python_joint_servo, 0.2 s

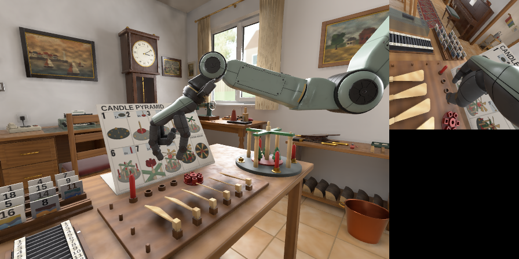R joints -62 29 79 3 -72 -4, 375 618 127, -1 -2 -100, 40 91 -2, 19, tips 20 30 148, 20 83 150, 8 52 89, -13 49 80. Torso joints 670. Camera -105 724 273, 92 -35 -16, -35 -94 -1
arm.servo_j([-1.083, 0.508, 1.381, 0.046, -1.263, -0.071])
arm.gripper.move(0.019)
arm.move_thumb(0.020, 0.030, 0.148)
arm.move_index(0.020, 0.083, 0.150)
arm.move_middle(0.008, 0.052, 0.089)
arm.move_ring(-0.013, 0.049, 0.080)
torso.move(0.670)

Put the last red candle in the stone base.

arm.servo_j([-1.133, 0.614, 1.187, -0.019, -1.161, 0.032])
arm.move_thumb(0.020, 0.029, 0.148)
arm.move_index(0.021, 0.082, 0.149)
arm.move_middle(0.007, 0.052, 0.089)
